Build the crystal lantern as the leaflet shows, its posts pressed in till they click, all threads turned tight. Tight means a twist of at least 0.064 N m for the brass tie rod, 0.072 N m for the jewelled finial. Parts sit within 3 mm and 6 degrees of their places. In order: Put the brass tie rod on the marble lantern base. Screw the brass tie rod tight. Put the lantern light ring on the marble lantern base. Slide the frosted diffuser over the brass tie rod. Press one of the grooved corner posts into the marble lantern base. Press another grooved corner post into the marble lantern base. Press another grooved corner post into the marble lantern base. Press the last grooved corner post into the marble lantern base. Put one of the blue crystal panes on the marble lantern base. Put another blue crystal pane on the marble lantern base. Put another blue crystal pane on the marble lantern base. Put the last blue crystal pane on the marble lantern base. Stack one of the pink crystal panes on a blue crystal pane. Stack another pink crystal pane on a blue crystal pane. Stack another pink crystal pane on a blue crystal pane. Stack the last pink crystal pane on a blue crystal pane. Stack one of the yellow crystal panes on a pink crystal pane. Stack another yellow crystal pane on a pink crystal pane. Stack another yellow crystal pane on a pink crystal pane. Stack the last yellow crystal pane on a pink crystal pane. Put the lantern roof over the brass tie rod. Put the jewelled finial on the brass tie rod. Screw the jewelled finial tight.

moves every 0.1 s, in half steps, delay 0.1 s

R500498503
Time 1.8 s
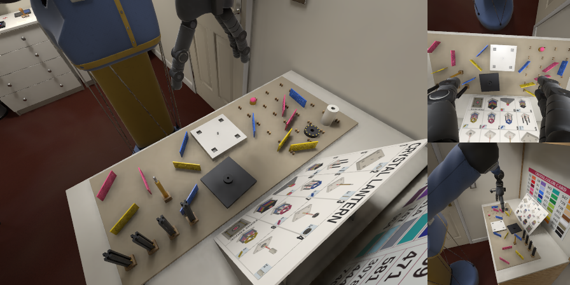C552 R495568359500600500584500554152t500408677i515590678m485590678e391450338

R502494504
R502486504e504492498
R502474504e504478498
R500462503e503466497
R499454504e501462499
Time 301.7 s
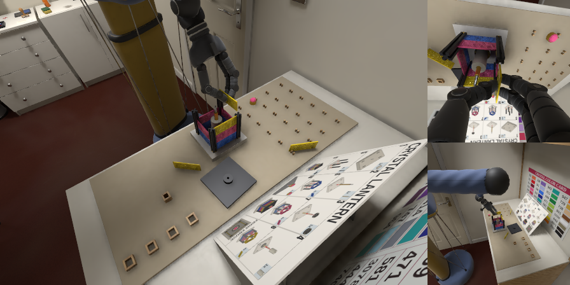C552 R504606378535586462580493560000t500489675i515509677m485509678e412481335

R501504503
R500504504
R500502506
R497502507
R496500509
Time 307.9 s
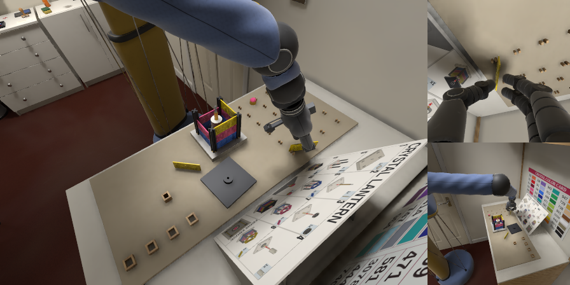C552 R562631350542590514484492598012t500482676i515517678m485517678e433494339

R502518505
R500530504500502500500
R500536504
R499532502
R499518502
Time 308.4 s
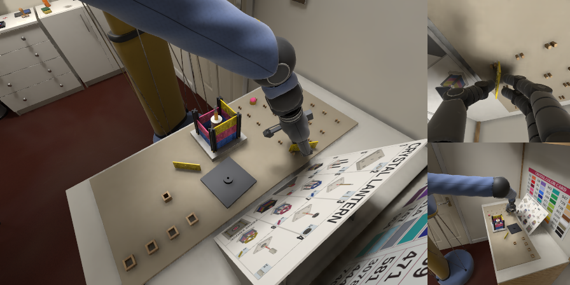C552 R563638350542590514485492599012t500482676i515517678m485517678e435498340

R499508504e505508504
Re507506503
hold
Rt500503501i500495500m500497501
Rt500504501m500496501
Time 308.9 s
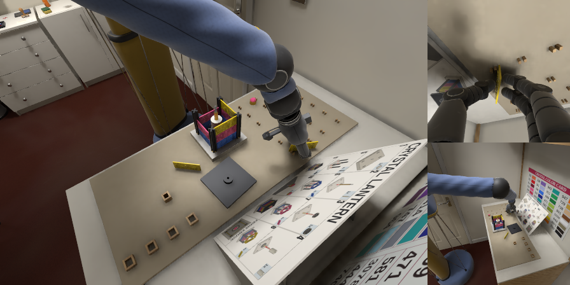C552 R563640350542590513485492599012t500482676i515517678m485516678e435500341

Rt500505500i500494500m500495500
Rt500506500i500494500m500494500
Rt500506500i500494500m500494500
Rt500504498i500497498m500497498
Rt500512493i500491495m500491495
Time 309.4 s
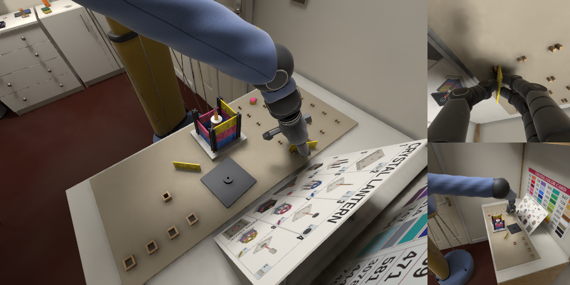C552 R563640350542590513485492599000t500488678i515510679m485511679e435500341

Rt500520489i500484492m500485492
Rt500522488i500482492m500483492
R499494502m500483492
R499486504i500483492
R499476504
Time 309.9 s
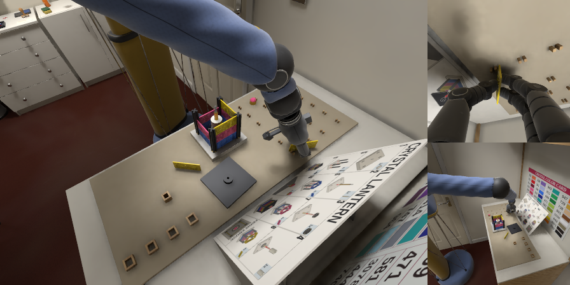C552 R563640350542590513485492599000t500489676i515509678m485510677e435500341

R499462504
R497454503e491478496
R484446507500496500500e483466493
R467442513500494500500
R444438521500490500500
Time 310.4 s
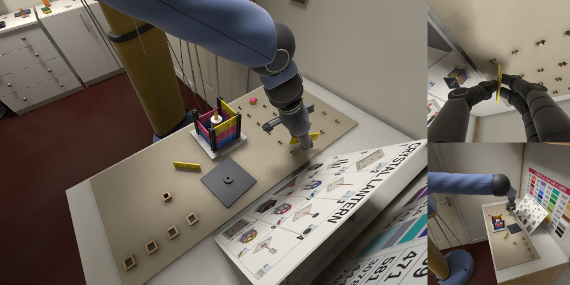C552 R560629351542589514484493598000t500489676i515509678m485510677e432493339

R427436527503486499500
R413434530503484499500
R406438531502482501500e415458486
R405438533502482501500e414458489
R403442537503482499500e406468493
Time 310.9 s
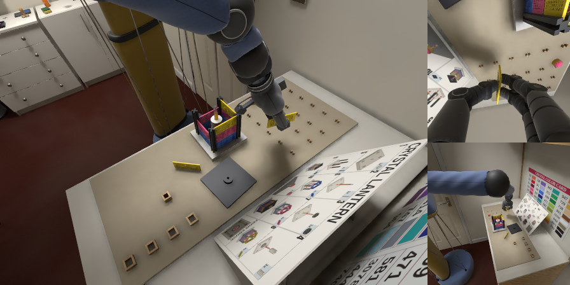C552 R539613358541589519471493595000t500489676i515509678m485510677e411483335

R399448537504480500500e403476496
R397450536504480500500e401480499
R397456536503480499500e392502502
R395462538503480499500e386520506
R391472536504480500500e390516510
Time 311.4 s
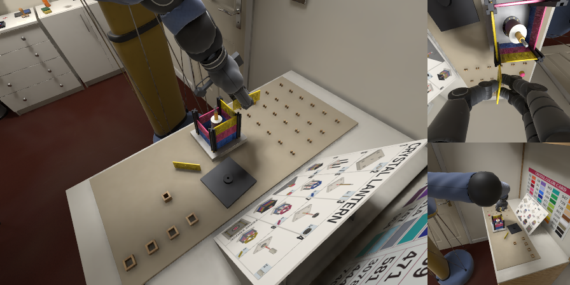C552 R513601367539588527456492589000t500489676i515509678m485510677e384476334

R395478536504480500500
R407492534503482497500
R421508531503484499500
R444524521503488499500
R469534513
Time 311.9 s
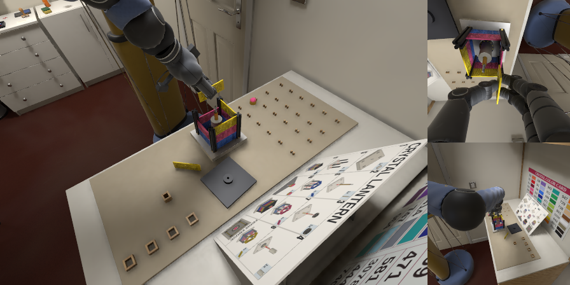C552 R488599376536586535443491581000t500489676i515509678m485510677e359480338

R486532507
R496522505
R499512504e496518500
R499504504e493518501
R497500503
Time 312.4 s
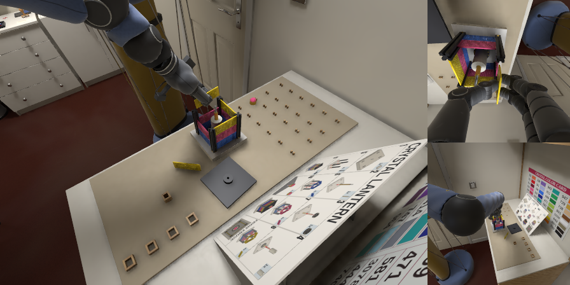C552 R486606376536586536441491581000t500489676i515509678m485510677e356484338

hold
hold
hold
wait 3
R499498504497500501500
R499500504497502503500
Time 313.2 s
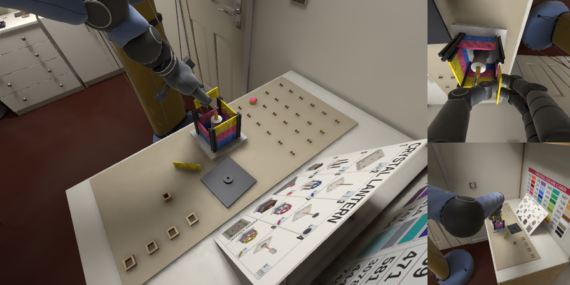C552 R486606376536586536441491581000t500489676i515509678m485510677e356485338

R499502504
R499504502
R499506502
R499504502
R497502501
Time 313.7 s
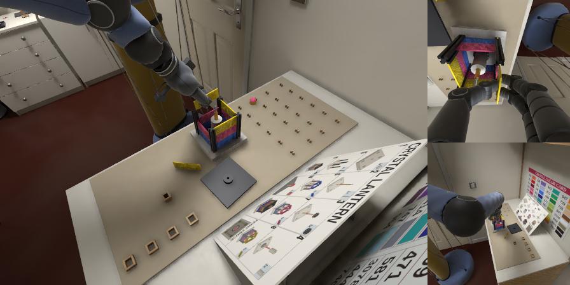C552 R485607376535587535442491581000t500489676i515509677m485510677e357485338

R496500500
R497498501497500503500
R499500502495500507500
R501502503494500509500
R502504505494500509500
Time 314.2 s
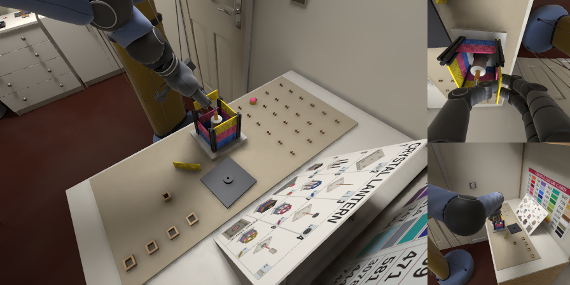C552 R485608376533588533442491581000t500489676i515509678m485509677e359485338

hold
R499502502
hold
hold
hold
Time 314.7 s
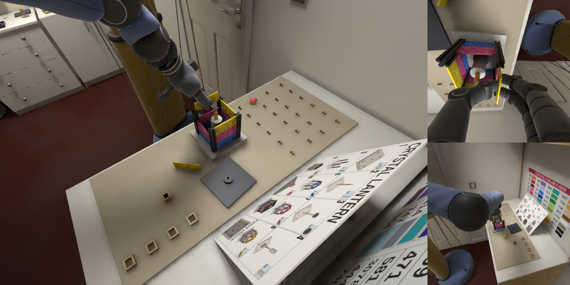C552 R485609376530590532443491582000t500489676i515509678m485509677e362485337

R499510502
R499522502
R499530504
R499530504
R499526502
